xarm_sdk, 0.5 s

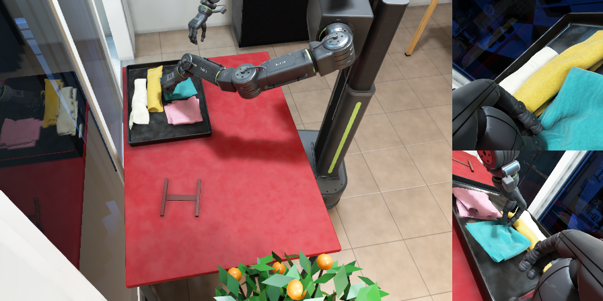R 571 -192 117, 1 27 -96, 67 72 21, 30, tips 12 18 104, 20 61 105, 5 61 105, -9 34 56, -18 33 50. L 682 48 33, 8 -6 -100, -99 -12 -7, 0, tips 13 -29 105, 21 -41 105, 6 -41 106, -8 -33 53, -18 -33 48. Base. Camera 398 1180 1161, 2 -59 -81, -100 -4 1
right.set_servo_cartesian([571.5, -192.3, 116.7, 168.0, -10.1, 139.1])
right.set_gripper_position(312)
right.move_thumb(12.4, 18.5, 104.3)
right.move_index(20.2, 60.7, 105.3)
right.move_middle(5.0, 60.6, 105.0)
right.move_ring(-8.7, 33.6, 55.7)
right.move_little(-17.8, 32.8, 50.0)
left.set_servo_cartesian([682.1, 47.5, 33.5, -176.0, -4.1, -83.5])
left.set_gripper_position(0)
left.move_thumb(13.1, -28.9, 105.2)
left.move_index(20.5, -41.4, 105.2)
left.move_middle(6.3, -41.1, 106.3)
left.move_ring(-8.2, -33.5, 53.1)
left.move_little(-17.8, -32.7, 48.2)
base.move(0.0, 0.0, 0.0)

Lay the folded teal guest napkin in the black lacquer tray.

right.set_servo_cartesian([571.5, -192.2, 116.7, 168.0, -10.1, 139.1])
right.set_gripper_position(308)
right.move_thumb(12.6, 18.4, 104.3)
right.move_middle(5.0, 60.7, 105.0)
right.move_ring(-8.7, 33.6, 55.9)
right.move_little(-17.5, 32.8, 50.0)
left.set_servo_cartesian([682.2, 53.0, 32.6, -175.8, -7.3, -83.5])
left.move_thumb(13.1, -41.3, 101.4)
left.move_index(18.8, -36.2, 103.1)
left.move_middle(4.9, -34.7, 102.7)
left.move_ring(-8.0, -34.3, 48.3)
left.move_little(-17.6, -33.3, 43.3)
base.move(-0.1, 0.0, 0.0)
